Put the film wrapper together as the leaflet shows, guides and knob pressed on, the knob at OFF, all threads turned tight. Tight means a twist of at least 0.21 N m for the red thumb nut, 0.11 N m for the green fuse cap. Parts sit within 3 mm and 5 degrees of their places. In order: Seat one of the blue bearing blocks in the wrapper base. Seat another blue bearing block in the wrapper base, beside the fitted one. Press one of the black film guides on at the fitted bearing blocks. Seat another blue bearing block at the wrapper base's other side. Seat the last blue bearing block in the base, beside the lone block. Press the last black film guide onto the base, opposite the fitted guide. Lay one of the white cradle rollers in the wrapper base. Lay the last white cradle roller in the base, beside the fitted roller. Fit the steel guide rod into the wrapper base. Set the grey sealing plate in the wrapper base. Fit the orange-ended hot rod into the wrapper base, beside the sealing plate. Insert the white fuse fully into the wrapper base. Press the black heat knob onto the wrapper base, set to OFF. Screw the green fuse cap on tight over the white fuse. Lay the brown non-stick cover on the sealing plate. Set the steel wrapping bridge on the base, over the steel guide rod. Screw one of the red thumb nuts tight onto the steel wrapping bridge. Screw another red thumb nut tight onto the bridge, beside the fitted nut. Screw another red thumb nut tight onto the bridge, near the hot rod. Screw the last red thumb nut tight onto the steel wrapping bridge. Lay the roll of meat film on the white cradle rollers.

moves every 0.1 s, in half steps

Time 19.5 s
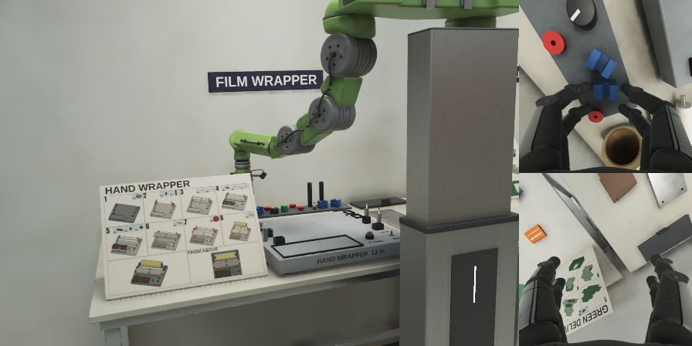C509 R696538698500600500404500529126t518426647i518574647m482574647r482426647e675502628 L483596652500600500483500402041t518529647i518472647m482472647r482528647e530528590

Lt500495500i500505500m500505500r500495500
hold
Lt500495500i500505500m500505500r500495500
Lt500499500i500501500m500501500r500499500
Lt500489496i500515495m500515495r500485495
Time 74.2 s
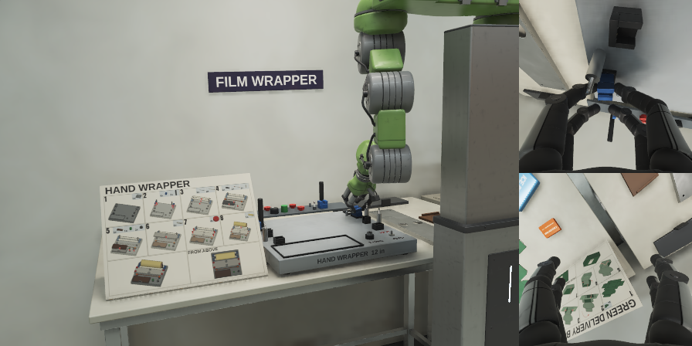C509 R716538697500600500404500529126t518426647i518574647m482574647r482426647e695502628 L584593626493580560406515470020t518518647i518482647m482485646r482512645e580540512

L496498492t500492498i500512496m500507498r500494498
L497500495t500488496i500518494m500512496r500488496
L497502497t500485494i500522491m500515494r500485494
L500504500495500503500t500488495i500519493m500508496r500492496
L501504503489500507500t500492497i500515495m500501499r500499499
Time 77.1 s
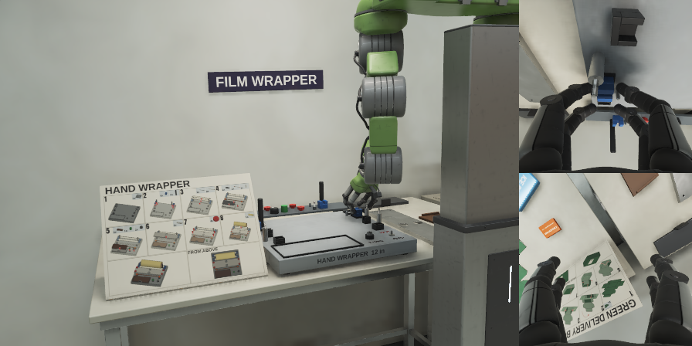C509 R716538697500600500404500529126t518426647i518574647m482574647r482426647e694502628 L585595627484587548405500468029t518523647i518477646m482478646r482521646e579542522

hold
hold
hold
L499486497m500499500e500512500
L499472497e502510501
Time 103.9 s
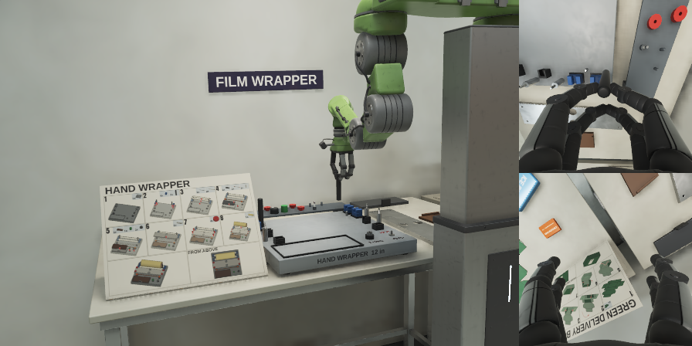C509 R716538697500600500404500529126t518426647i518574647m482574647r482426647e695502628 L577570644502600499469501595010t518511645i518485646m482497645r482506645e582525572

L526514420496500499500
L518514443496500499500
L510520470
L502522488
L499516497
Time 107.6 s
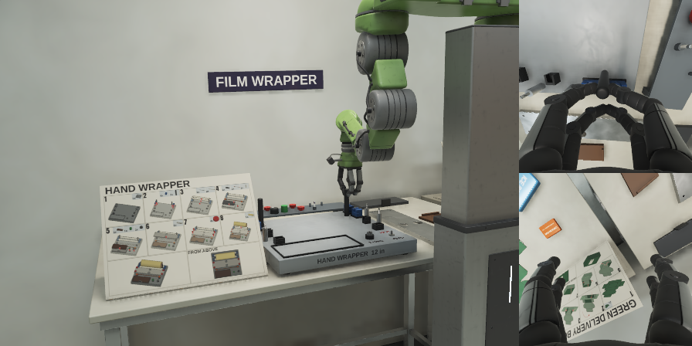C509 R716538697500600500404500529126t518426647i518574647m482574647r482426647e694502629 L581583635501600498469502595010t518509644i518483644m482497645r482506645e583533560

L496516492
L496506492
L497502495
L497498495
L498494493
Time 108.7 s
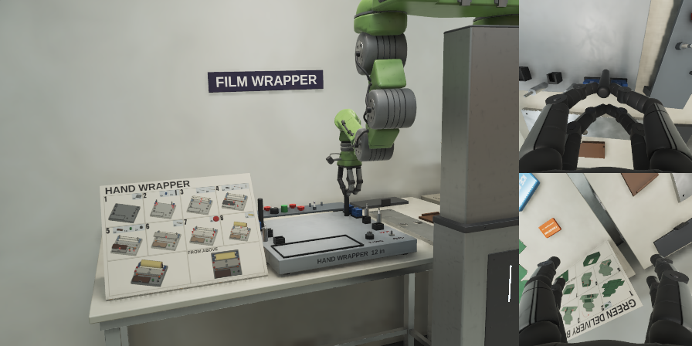C509 R716538698500600500404500529126t518426647i518574647m482574647r482426647e695502628 L581582634502600497469503595011t518511645i518484646m482497645r482506645e583532560

Lt500501500i500499500m500499500r500501500
Lt500501500i500499500m500499500r500501500
Lt500501499i500499499m500499499r500501499
Lt500502499i500498499m500498499r500501499
Lt500507500i500494500m500490500r500510500
Lt500508501i500494501m500487501r500511501
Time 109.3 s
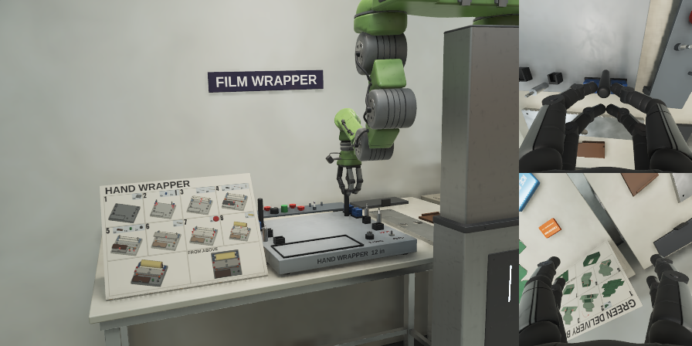C509 R716538697500600500404500529126t518426647i518574647m482574647r482426647e695502628 L581581634502600497469503595020t518516645i518480646m482492645r482510645e583532560

Lt500505501i500496501m500488501
Lt500501501i500500501
Li500502500m500496500
L499502497i500504500
Lr500501500
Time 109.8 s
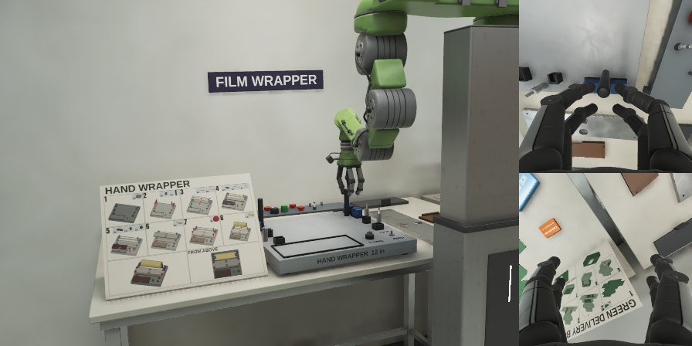C509 R716538697500600500404500529126t518426647i518574647m482574647r482426647e695502628 L581581634502600497469503595027t518520647i518478647m482480646r482520646e583532560

Li500502500
hold
hold
L499490497
L499478497
L499462497
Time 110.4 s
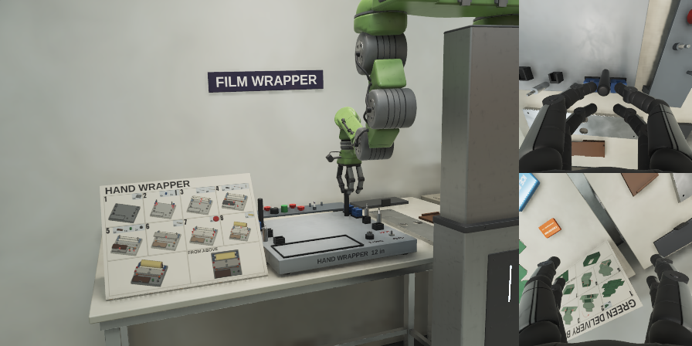C509 R716538697500600500404500529126t518426647i518574647m482574647r482426647e695502628 L581579634502600497469503595025t518520647i518479647m482479646r482520647e583531560

L499454496
L501458498
L501470498
L499482497
hold
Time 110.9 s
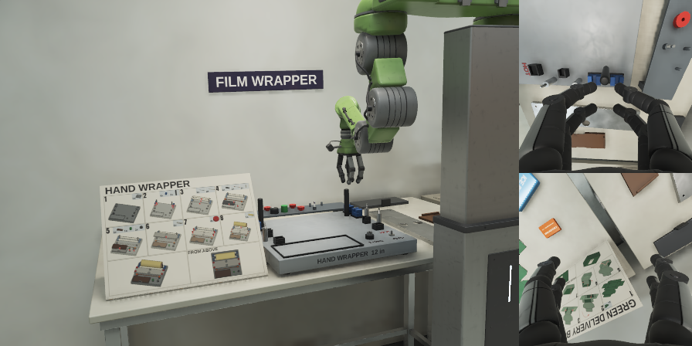C509 R716538697500600500404500529126t518426647i518574647m482574647r482426647e695502628 L581570634502600497469503595025t518520647i518479647m482479646r482520647e583527561

hold
hold
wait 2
B501506500
B502516500
L495500496501500498500 B504528500
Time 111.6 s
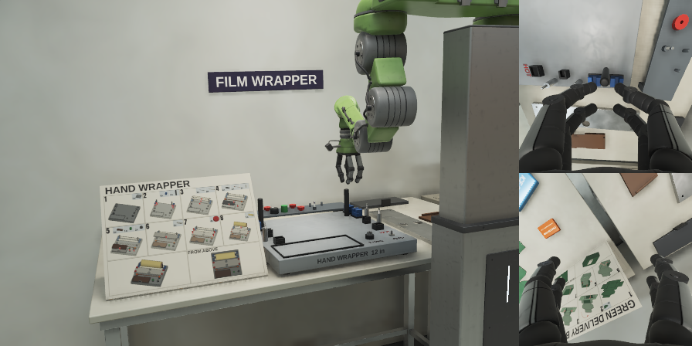C509 R715539697499600500404499529126t518426647i518574647m482574647r482426647e692502628 L580570634501600497469503595025t518520647i518479647m482479646r482520647e580526560

B505539500
B507549500
B508556500
B509560499
B509563499
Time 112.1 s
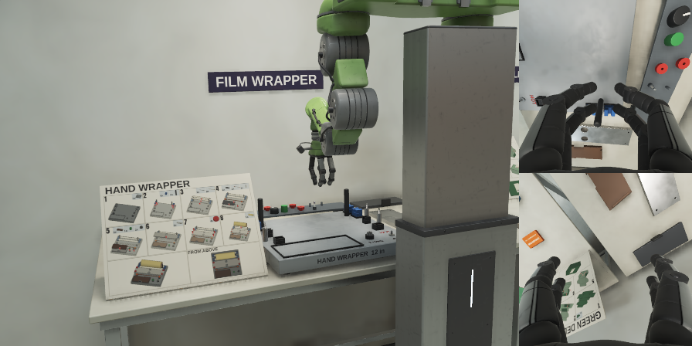C509 R686538692500600500404500529126t518426647i518574647m482574647r482426647e665502623 L552570629503600497469503595025t518520647i518479647m482479646r482520647e554527556

B509564499
B509563500
B508558500
L499498497 B507553500
B506545500
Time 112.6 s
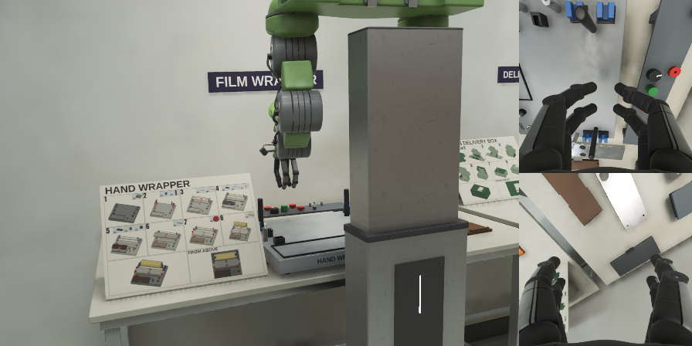C509 R655538687500600500404500529126t518426647i518574647m482574647r482426647e634502618 L520570624503600497469503595025t518520647i518479647m482479646r482520647e522526551

B505536500
B504525500
B502513500
hold
hold
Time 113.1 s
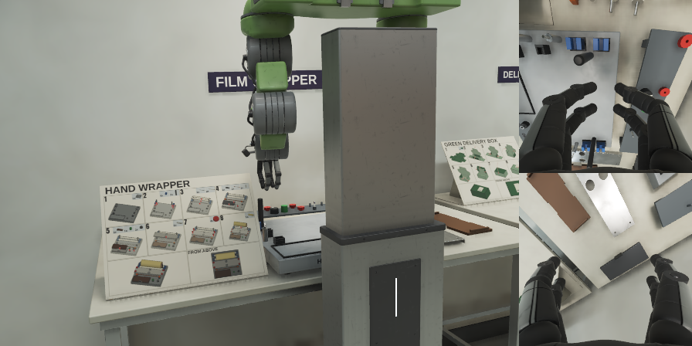C509 R643537685500600500404500529126t518426647i518574647m482574647r482426647e622502616 L508570622503600497469503595025t518520647i518479647m482479646r482520647e511526549

hold
hold
hold
hold
hold
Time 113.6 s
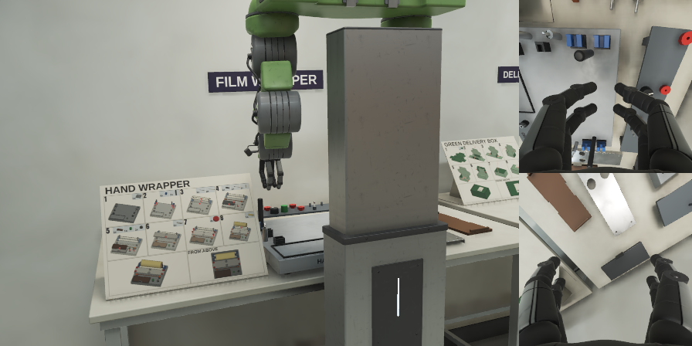C509 R644538685500600500404500529126t518426647i518574647m482574647r482426647e623502616 L509570622503600497469503595025t518520647i518479647m482479646r482520647e511526549

hold
hold
hold
hold
hold
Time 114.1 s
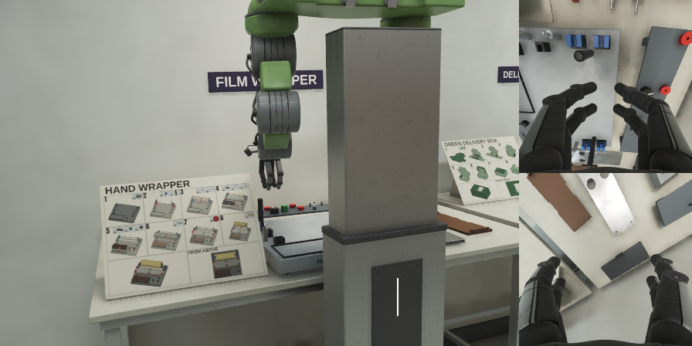C509 R644538685500600500404500529126t518426647i518574647m482574647r482426647e623502616 L509570622502600497469503595025t518520647i518479647m482479646r482520647e511526549

hold
hold
R497498497 L482498492t500503500i500498500m500498500r500502500
L460498487t500507500i500494500m500494500r500507500
L431506480502502501500m500494500
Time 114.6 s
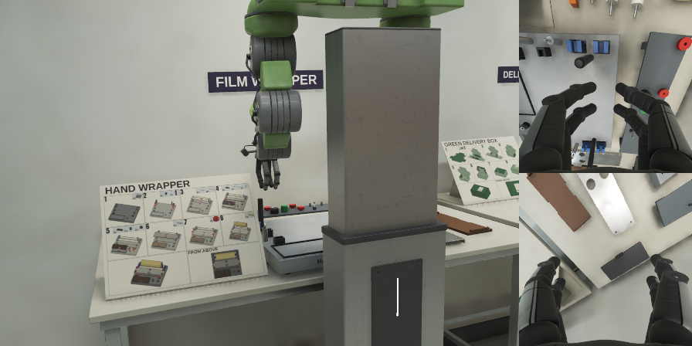C509 R644538685500600500404500529126t518426647i518574647m482574647r482426647e623502616 L505570621503600497469503595029t518523647i518478647m482478646r482522647e510526548

L408512473i500495500
L397516469502502501500
L394516470499504502500
L393516472499504502500
L393516472501502503500
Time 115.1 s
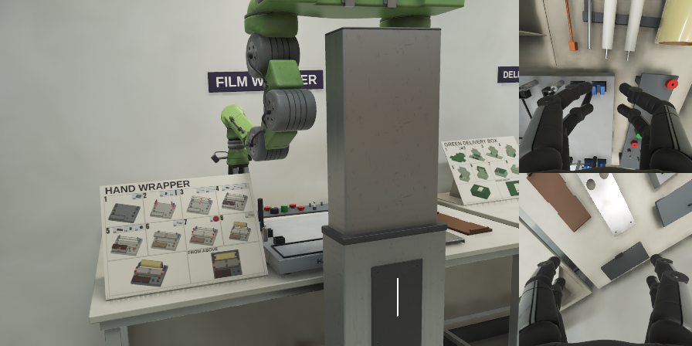C509 R644538685500600500404500529126t518426647i518574647m482574647r482426647e623502616 L479574614503600498472503596038t518527647i518473647m482473646r482527647e507527546

L394518470501502503500
L394518470501504503500
L392516470
L392516470501502504500
L394516470501502504500
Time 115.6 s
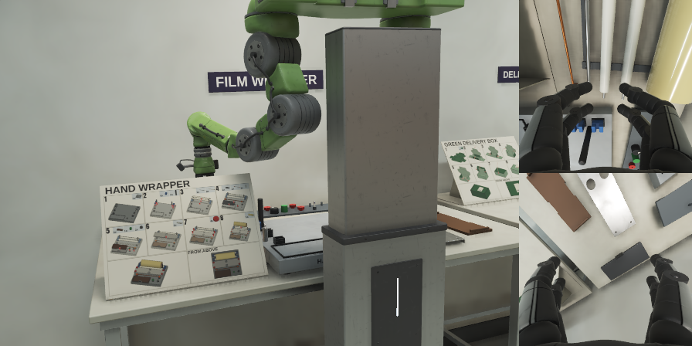C509 R644538685500600500404500529126t518426647i518574647m482574647r482426647e623502616 L454578608502600499474502597038t518527647i518473647m482473646r482527647e499527549

L396518471501504503500
L398524472501504503500
L404532473
L424550480501502503500
L450566486
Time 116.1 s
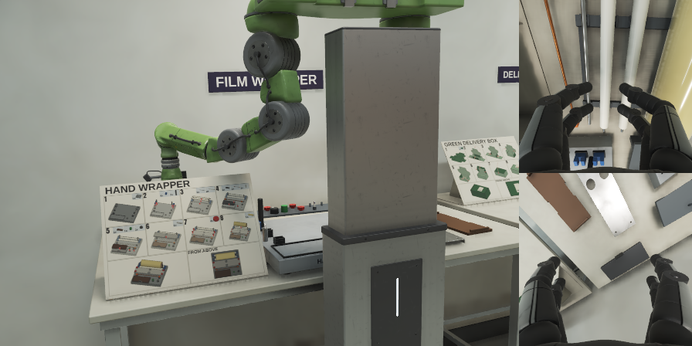C509 R644538685500600500404500529126t518426647i518574647m482574647r482426647e623502616 L427586601501600500476501597038t518527647i518473647m482473646r482527647e486528553

L477564493
L492548498
L500526500
hold
hold
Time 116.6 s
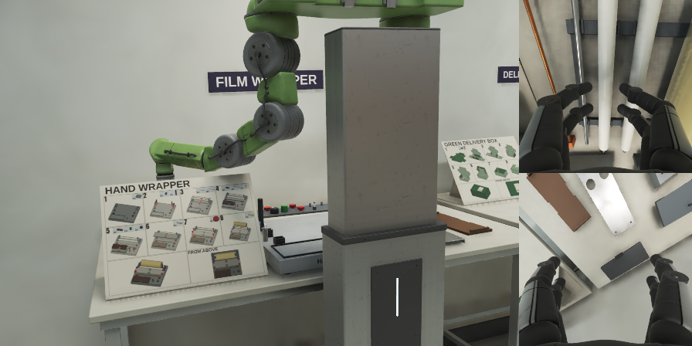C509 R644538685500600500404500529126t518426647i518574647m482574647r482426647e622502616 L422598600501600500477500597038t518527647i518473647m482473646r482527647e484531554

hold
hold
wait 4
L503500499
hold
hold
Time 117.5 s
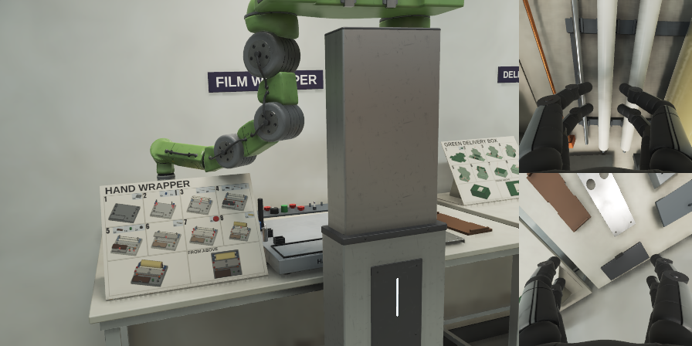C509 R644538685500600500404500529126t518426647i518574647m482574647r482426647e623502616 L423598600500600500477500597038t518527647i518473647m482473646r482527647e484532554

hold
L501512498
L501526498
L503536497
L501536496
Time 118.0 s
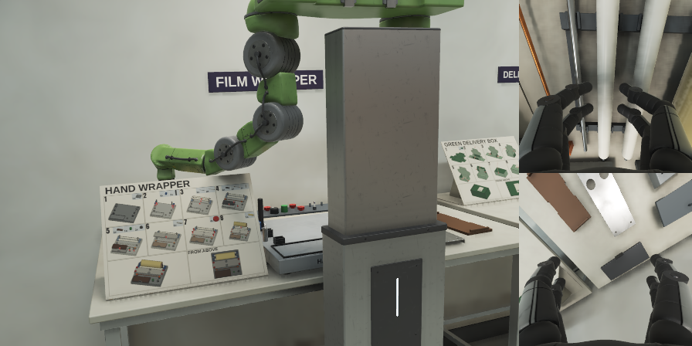C509 R644538685500600500404500529126t518426647i518574647m482574647r482426647e623502616 L423604600501600500477500597038t518527647i518473647m482473646r482527647e484533554

L501532498
L501526498
L501514498
hold
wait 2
Lt500495500i500505500m500505500r500495500
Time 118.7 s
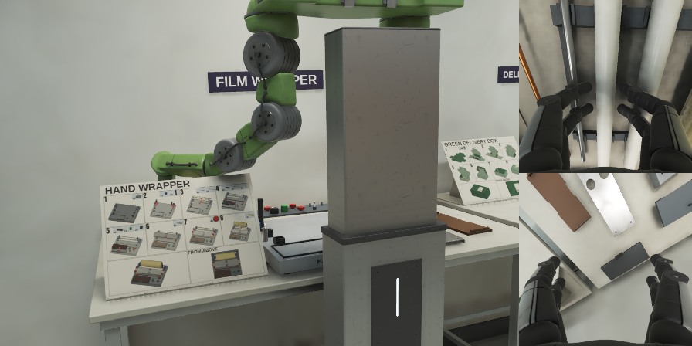C509 R644538685500600500404500529126t518426647i518574647m482574647r482426647e623502616 L423609600500600500477500597038t518527647i518473647m482473646r482527647e484534554

hold
Lt500495500i500505500r500495500
Lt500495500i500505500m500505500r500495500
Lt500496500i500505500m500504500r500495500
Lt500491497i500514495m500513496r500487496
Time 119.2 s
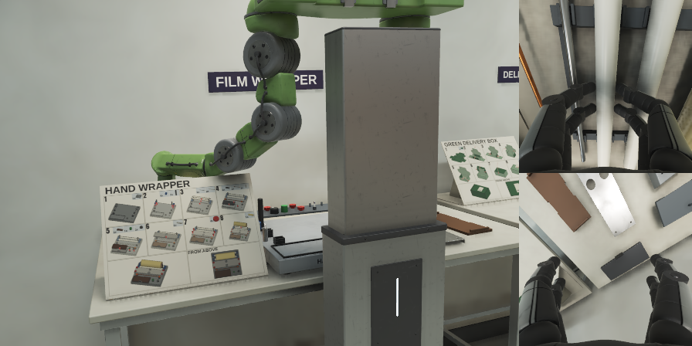C509 R644538685500600500404500529126t518426647i518574647m482574647r482426647e623502616 L423609600500600500477500597026t518521647i518479647m482479647r482521647e484534554

Lt500480491i500530486m500529487r500471487
Lt500473486i500539478m500538478r500462478
L501494498t500476488i500534482m500534482r500466482
L501486498t500478489i500532483m500532483r500469483
L501476498t500479490i500532484m500531484r500470485
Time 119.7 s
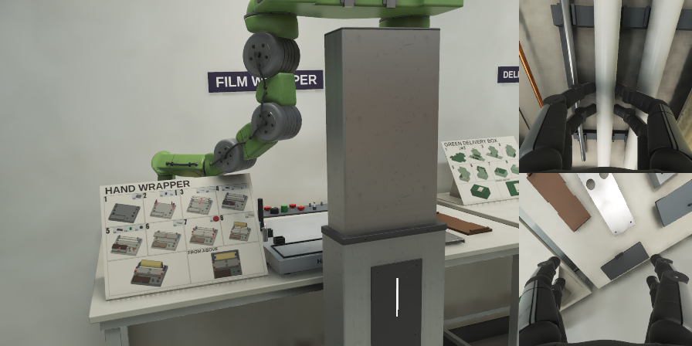C509 R644538685500600500404500529126t518426647i518574647m482574647r482426647e623502616 L423608600501600500477500597021t518518646i518481646m482481646r482518646e484534554

L501466498
L501462498
L501466498
L501474498
hold
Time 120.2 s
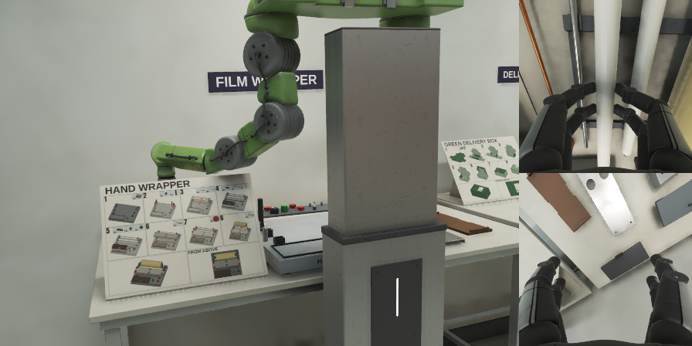C509 R644538685500600500404500529126t518426647i518574647m482574647r482426647e623502616 L423600600500600500477500597021t518518646i518481646m482481646r482518646e485532553

L501496498
hold
hold
L503478499
L510458503
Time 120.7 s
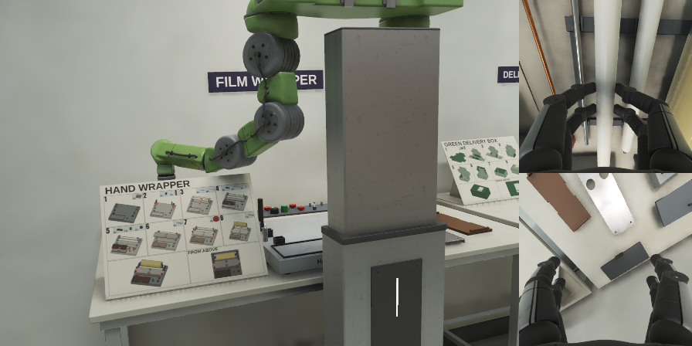C509 R644538685500600500404500529126t518426647i518574647m482574647r482426647e623502616 L423598600500600500477500597021t518518646i518481646m482481646r482518646e485532553

L533446515
L559444525
L579448534500498500500
L590454539
L596458541500498500500
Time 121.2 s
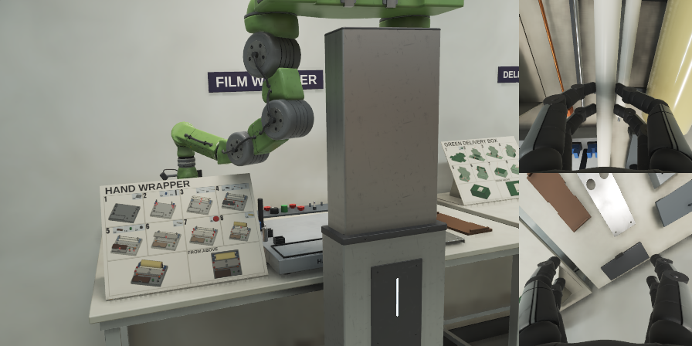C509 R644538685500600500404500529126t518426647i518574647m482574647r482426647e622502616 L441585608500600500476500597021t518518646i518481646m482481646r482518646e493530552

L597458539
L598462535501498498500
L599462532
L600464528499498497500
L603466527
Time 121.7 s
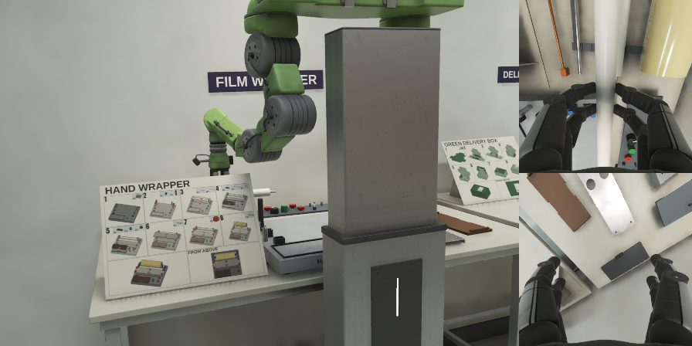C509 R644538685500600500404500529126t518426647i518574647m482574647r482426647e622502616 L468575617500600500474500597021t518518646i518481646m482481646r482518646e502528550

Re499502502 L607470521501498498500e525484493
L606472515501498498500
L606476509501498498500
L608480503501498498500
L610484497
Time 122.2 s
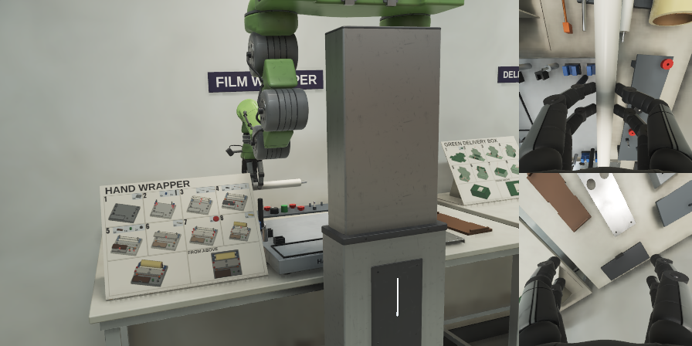C509 R644538685500600500404500529126t518426647i518574647m482574647r482426647e623502616 L496569621500600500473500596021t518518646i518481646m482481646r482518646e509526547

L609488489499498497500
L609494482
L608498476501498498500
L607498473501496498500
L605500473
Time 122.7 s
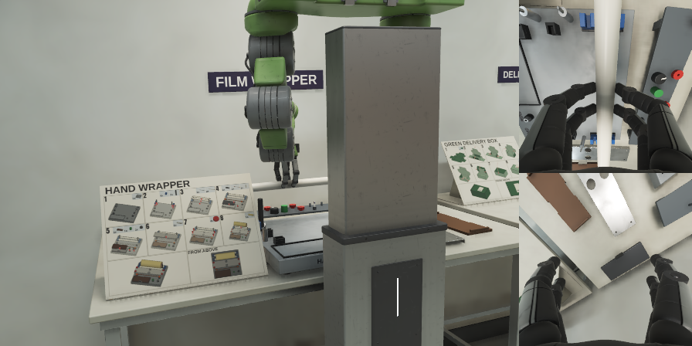C509 R644538685500600500404500529126t518426647i518574647m482574647r482426647e623502616 L525568616500600500470500595021t518518646i518481646m482481646r482518646e513528543

L600508475
L587522477
L553548485
L519570493
L501580498
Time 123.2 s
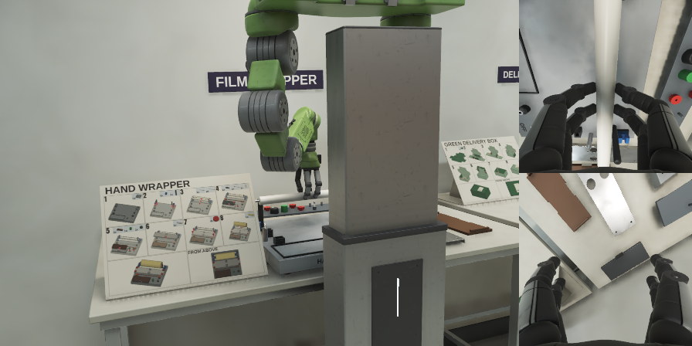C509 R644538685500600500404500529126t518426647i518574647m482574647r482426647e622502616 L541580613500600500470500595021t518518646i518481646m482481646r482518646e515535542

L496574499500498500500
L497556497
L499536496
L499516497
hold
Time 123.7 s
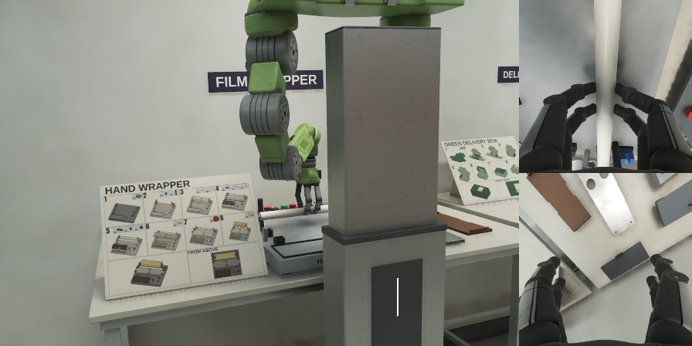C509 R644538685500600500404500529126t518426647i518574647m482574647r482426647e622502616 L540591613500600499469500595021t518518646i518481646m482481646r482518646e514540541

hold
hold
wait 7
L499502497501502498500
L499506497
L499512497
